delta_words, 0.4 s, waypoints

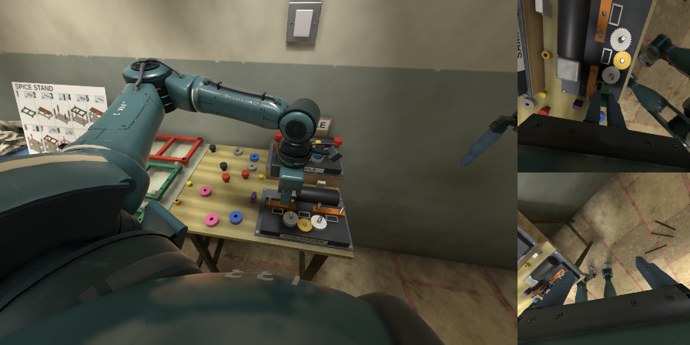R 458 215 226, 0 100 0, 81 0 -58, 110. L 71 352 280, 0 100 0, -17 0 -99, 12. Base. Camera 478, 0 69 72, 100 0 0

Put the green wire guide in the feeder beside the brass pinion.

R right 0 L right 60 down 30 near 2 tipaway 0 close 4
